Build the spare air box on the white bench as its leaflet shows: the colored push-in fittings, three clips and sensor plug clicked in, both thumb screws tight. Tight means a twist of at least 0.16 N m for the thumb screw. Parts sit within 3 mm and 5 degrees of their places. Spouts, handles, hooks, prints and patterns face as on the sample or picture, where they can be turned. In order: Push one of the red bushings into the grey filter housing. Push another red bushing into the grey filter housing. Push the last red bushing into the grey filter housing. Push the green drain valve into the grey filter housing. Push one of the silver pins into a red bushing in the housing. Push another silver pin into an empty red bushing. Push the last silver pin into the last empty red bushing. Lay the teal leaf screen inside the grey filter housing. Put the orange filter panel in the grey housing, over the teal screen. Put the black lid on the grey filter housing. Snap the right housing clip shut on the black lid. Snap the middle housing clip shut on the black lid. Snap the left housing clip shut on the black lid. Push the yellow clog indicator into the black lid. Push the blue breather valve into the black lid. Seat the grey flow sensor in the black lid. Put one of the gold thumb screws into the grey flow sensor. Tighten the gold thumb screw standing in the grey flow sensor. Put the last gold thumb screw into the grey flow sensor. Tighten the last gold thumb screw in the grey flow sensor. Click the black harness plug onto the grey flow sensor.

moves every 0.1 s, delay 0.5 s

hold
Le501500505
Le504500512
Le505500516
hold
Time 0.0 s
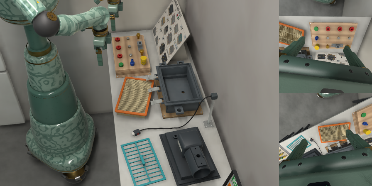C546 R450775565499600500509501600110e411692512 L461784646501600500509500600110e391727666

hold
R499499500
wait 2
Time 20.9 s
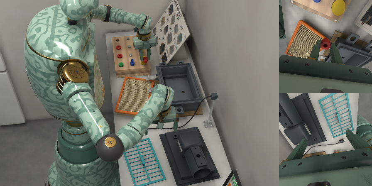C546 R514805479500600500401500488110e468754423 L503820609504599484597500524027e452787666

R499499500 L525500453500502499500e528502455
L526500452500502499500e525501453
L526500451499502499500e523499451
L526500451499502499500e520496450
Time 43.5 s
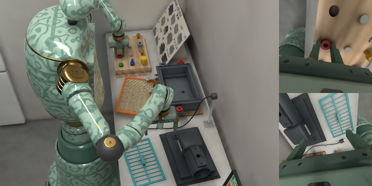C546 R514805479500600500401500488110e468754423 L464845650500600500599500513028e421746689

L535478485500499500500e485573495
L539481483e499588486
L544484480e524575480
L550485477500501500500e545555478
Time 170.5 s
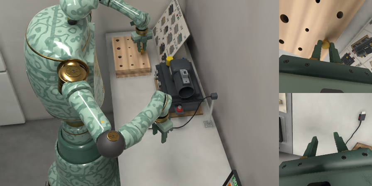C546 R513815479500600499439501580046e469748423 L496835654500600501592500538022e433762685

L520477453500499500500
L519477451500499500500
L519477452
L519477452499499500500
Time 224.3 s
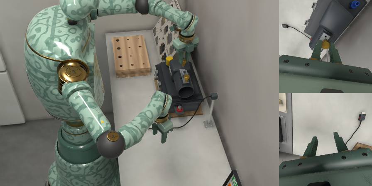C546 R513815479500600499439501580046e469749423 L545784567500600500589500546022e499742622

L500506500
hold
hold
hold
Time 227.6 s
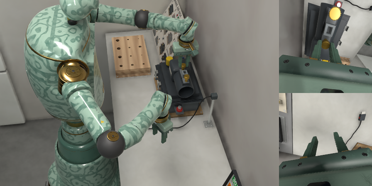C546 R513815479500600499439501580046e469749423 L545790567500600501401500484032e497758616

L499500501500448500500
L499499500500446500500
L499499500500445500500
L500499500501445500500
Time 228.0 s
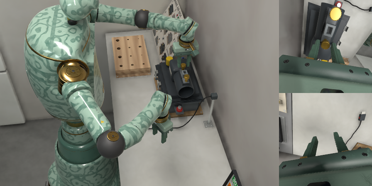C546 R513815479500600499439501580046e469749423 L545790567499600501404499472032e498757617

L500499500501446500500
L500499500500446500500
L499499500500446500500
L499499500501446500500
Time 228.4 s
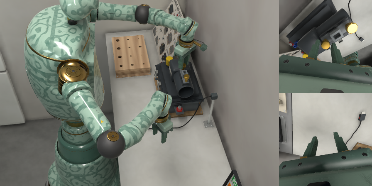C546 R513815479500600499439501580046e469749423 L545790567499600500450499414032e498752620

L499499500501446500500
L499500500500446500500
L499499500500446500500
L500499500500446500500
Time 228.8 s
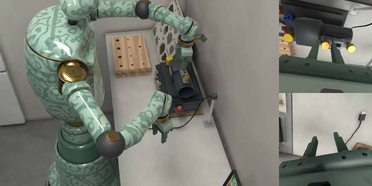C546 R513815479500600499439501580046e469749423 L545790567499600500526500403032e499746622

L500499500501445500500
L500500500501446500500
L499499500500446500500
L499499500500446500500
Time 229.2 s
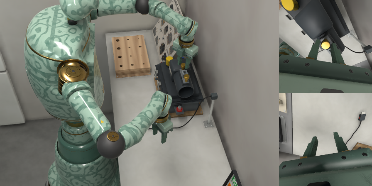C546 R513815479500600499439501580046e469749423 L545790567499600500586500450032e499740622

L499499501500446500500
L499499500500446500500
L500499500501446500500
L499500500501446500500
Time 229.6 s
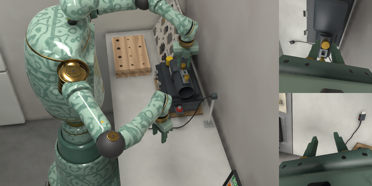C546 R513815479500600499439501580046e469749423 L545790567500600500597500526032e498734622

L499499500500446500500
L499499500500446500500
L500499500500446500500
L500499500500446500500e497484492
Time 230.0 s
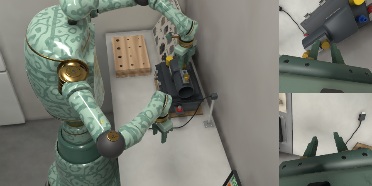C546 R513815479500600499439501580046e469749423 L545790567500600500550500587032e498728621

L500499500500445500500e497488495
L499499501501449500500
L499500501501468500500
hold
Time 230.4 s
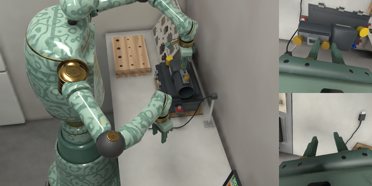C546 R513815479500600499439501580046e469749423 L545790567499600500475500597032e497723619

L499500500500498500500
L499500500500500500468
hold
hold
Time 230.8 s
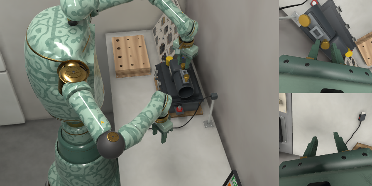C546 R513815479500600499439501580046e469749423 L545790568499600501420499560032e496718617

hold
L500499500
hold
hold
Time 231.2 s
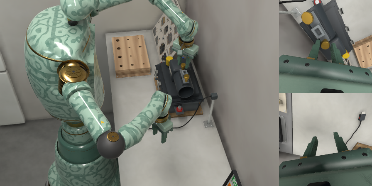C546 R513815479500600499439501580046e469749423 L545790567499600501419499558022e496718617

L500499500499511500500
L500499500499524500500
L500499500499539500500
L500499500499550500500
L500499500499555500500
L499499500499557500500
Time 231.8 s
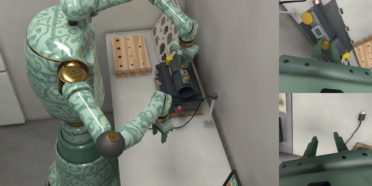C546 R513815479500600499439501580046e469749423 L545790567499600500422499563022e496719617

L499499500499556500500
L499499499499556500500
L499499499499557500500
L499499499499557500500
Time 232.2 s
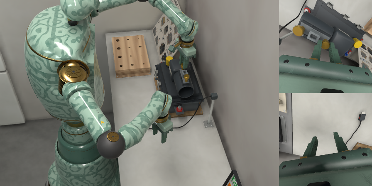C546 R513815479500600499439501580046e469749423 L545790568499600501478499598022e497725620

L499499499499557500500
L499499500499556501500
L499499500499557501500
L499499500499556500500e501512499
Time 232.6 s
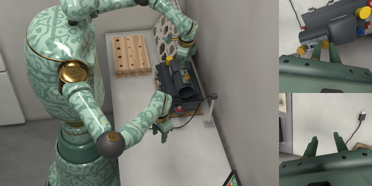C546 R513815479500600499439501580046e469749423 L545790568500600501565499576022e498731622

L499499500499556501500
L499499500499556501500
L499499500499557501500
L499499500500556501500
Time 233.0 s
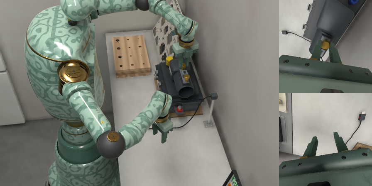C546 R513815479500600499439501580046e469749423 L545790568500600501599500515022e499738623

L499499500500557500500
L499499500500557500500
L499499499500557500500
L499499499499557500500
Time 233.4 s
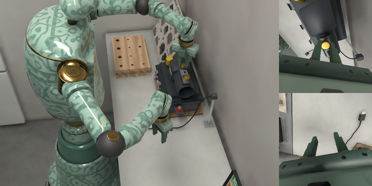C546 R513815479500600499439501580046e469749423 L545790568500600500579500439022e499744622

L499499500499557500500
L499499500499556500500
L499499500499556500500
L499500500499552500500
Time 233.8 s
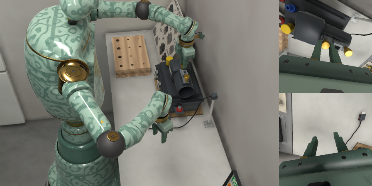C546 R513815479500600499439501580046e469749423 L545790568500600500509500400022e498750621

L499500500499533500500
L499499500499513500500
L499499500500503501500
hold
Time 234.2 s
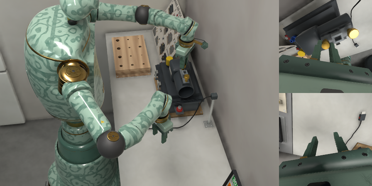C546 R513815479500600499439501580046e469749423 L545790567500600501433500426022e498755618

hold
L499499500499499500510
hold
L499500501500500501500
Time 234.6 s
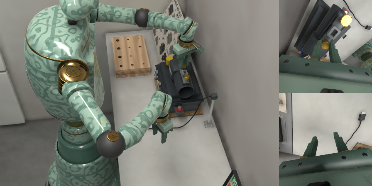C546 R513815479500600499439501580046e469749423 L545790567500600501414500449022e498757617

hold
L500500500500496500500
L499499500500478500500
L499499500501458500500
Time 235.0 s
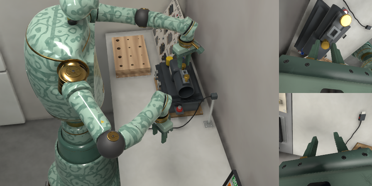C546 R513815479500600499439501580046e469749423 L545790567500600500414500449032e497757618

L500499500501448500500e501489505
L500500500500446500500
L499499500500446500500
L499499500500445500500
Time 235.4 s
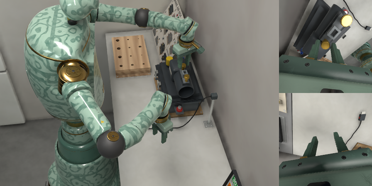C546 R513815479500600499439501580046e469749423 L545791567499600500421500439032e498756618

L500499500500445500500
L500499500501445500500
L499499500501446500500
L499499500500446500500
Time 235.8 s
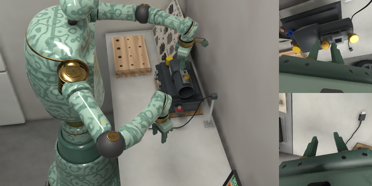C546 R513815479500600499439501580046e469749423 L545791567499600500486500401032e498751620

L499499501500445500500
L500499501500445500500
L500500500501445500500
L500499500500445500500
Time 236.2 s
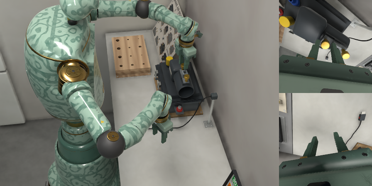C546 R513815479500600499439501580046e469749423 L545790567499600500561501421032e499745622

L499499500500446500500
L499499500500445500500
L499500500500446500500
L500499500501446500500
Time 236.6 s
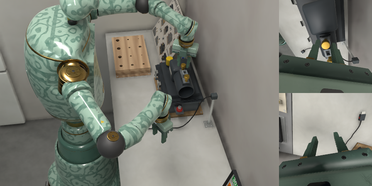C546 R513815479500600499439501580046e469749423 L545791568500600500599500488032e499739622

L499499500500446500500
L499499500500446500500
L499499500500446500500
L500499500501445500500
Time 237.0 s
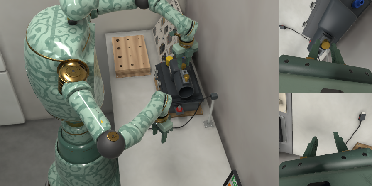C546 R513815479500600499439501580046e469749423 L545790568500600500578500562032e498733622

L499500500500445500500
L499500500500445500500
L499499500500445500500
L500499500500449500500
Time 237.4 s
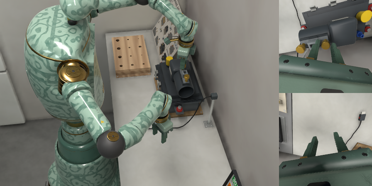C546 R513815479500600499439501580046e469749423 L545790568500600500511500599032e497727621

L500499500500467500500
L500499500500488500500
hold
L499499501500500500468
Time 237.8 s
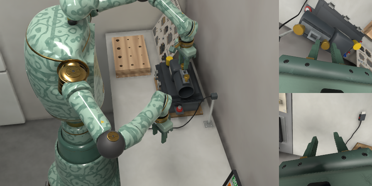C546 R513815479500600499439501580046e469749423 L545790567500600500437500578032e496721619

hold
hold
hold
hold
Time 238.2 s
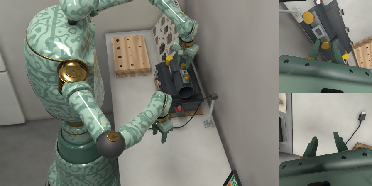C546 R513815479500600499439501580046e469749423 L545790567499600500417499556032e496719618

hold
L499500500500512500500
L499499500500525500500
L499499500500539500500
L499499500500550500500
L499499500499555500500
L500499500499556500500
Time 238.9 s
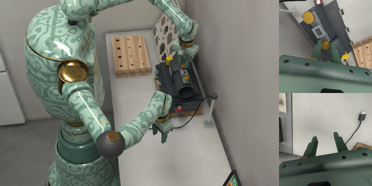C546 R513815479500600499439501580046e469749423 L545790567500600500418500557022e496720618

L500499500499557500500
L499499500499557500500
L499499500499557501500
L499499499499558501500
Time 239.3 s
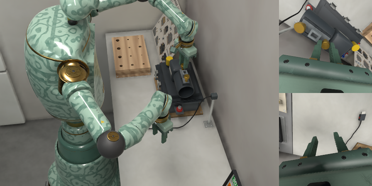C546 R513815479500600499439501580046e469749423 L545790568500600501465499594022e497726620

L499499499499557501500
L499499499499557500500
L499499499499557501500
L499500499499558501500
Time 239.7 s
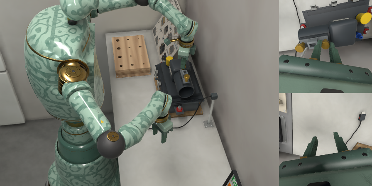C546 R513815479500600499439501580046e469749423 L545790568500600501546499589022e498732622

L499500500499557501500
L499500500499557501500
L498500500499557501500
L498500500499557501500
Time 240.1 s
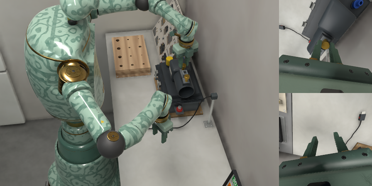C546 R513815479500600499439501580046e469749423 L545790568500600501596500527022e499739622

L499500500499558501500
L499500499499557500500
L499500500499557500500
L499500500499557500500
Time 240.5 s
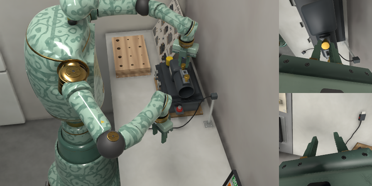C546 R513815479500600499439501580046e469749423 L545790568500600500579500439022e499745622

L499500500499558500500
L499500500499557500500
L499500500499557500500
L499500500499553500500e499506498
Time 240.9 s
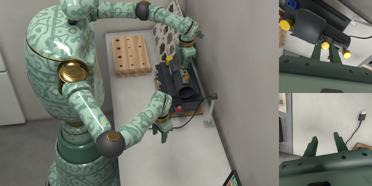C546 R513815479500600499439501580046e469749423 L545790568499600500518500402022e498751620

L499500500499535500500
hold
hold
hold
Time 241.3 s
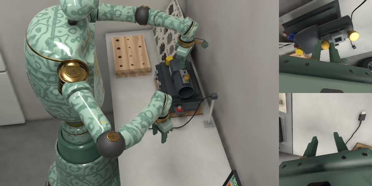C546 R513815479500600499439501580046e469749423 L545791567500600501432501427022e498756617

hold
L499500501499500501510
hold
hold
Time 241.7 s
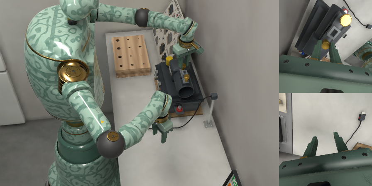C546 R513815479500600499439501580046e469749423 L545791567500600501413500451022e498757617

hold
L500499500500496500500
L500499500501478500500
L499499500501458500500
L499499500500447500500
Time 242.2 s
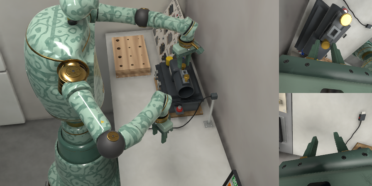C546 R513815479500600499439501580046e469749423 L545791568499600500413499451032e498757618

L499499500500446500500
L500499500500445500500
L500499500501445500500
L500499500501445500500
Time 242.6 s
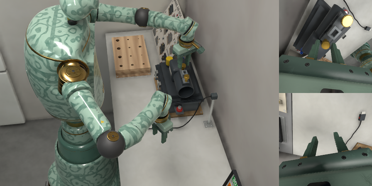C546 R513815479500600499439501580046e469749423 L545791567499600501425500434032e498754619

L499499500500445500500
L499499500500445500500
L499499500500445500500
L500500500501445500500
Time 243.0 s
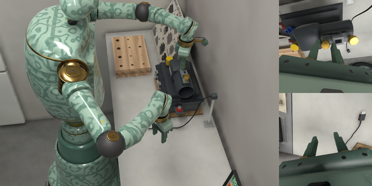C546 R513815479500600499439501580046e469749423 L545791567499600500494500400032e498748621

L500500500501445500500
L500499500500445500500
L499499500500445500500
L499499501500446500500
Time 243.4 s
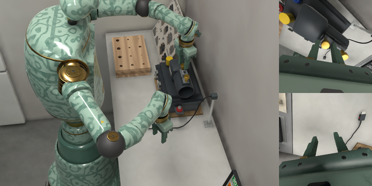C546 R513815479500600499439501580046e469749423 L545790567499600500574500433032e499742622

L499499500500446500500
L499499500500445500500
L499500500501445500500
L499499500501445500500
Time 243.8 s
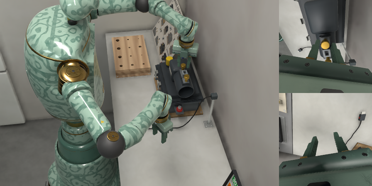C546 R513815479500600499439501580046e469749423 L545791567500600500600500497032e498737622

L500499500500445500500
L500499500500445500500
L499500500500446500500
L499499500500445500500
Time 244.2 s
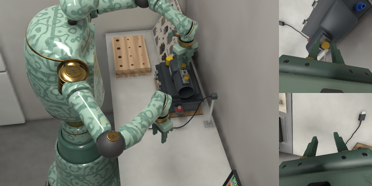C546 R513815479500600499439501580046e469749423 L545791568500600500565500576032e498731622

L499499500500445500500
L500499500500445500500
L500499500500448500500e499492495
L500499500500467500500
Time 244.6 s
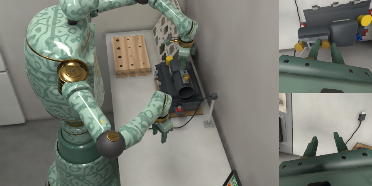C546 R513815479500600499439501580046e469749423 L545790567500600500502500600032e497725620

L499500500500488500500
hold
L499500501500500500468
hold
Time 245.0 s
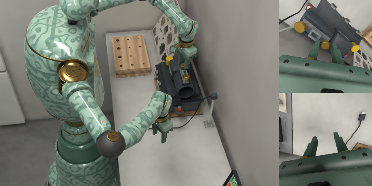C546 R513815479500600499439501580046e469749423 L545790567499600500424500565032e496720618

L500499500
hold
hold
hold
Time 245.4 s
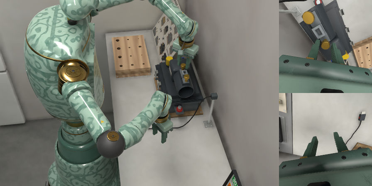C546 R513815479500600499439501580046e469749423 L545790567499600500417500556032e496720618

L500499500500512500500
L500499500500525500500
L500499500500539500500
L500499500500550500500
L499499500499556500500
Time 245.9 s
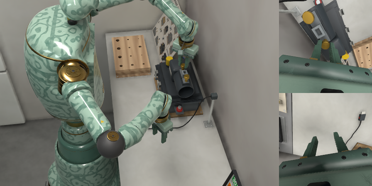C546 R513815479500600499439501580046e469749423 L545790567499600500417499556022e496720618

L499499500499557500500
L499499500499557500500
L499499499499556500500
L499499499499557500500
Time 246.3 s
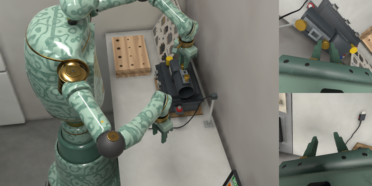C546 R513815479500600499439501580046e469749423 L545791568500600501456499590022e497724620

L499499499499558500500
L499499500499558500500
L499499500499557500500
L499499500499557500500
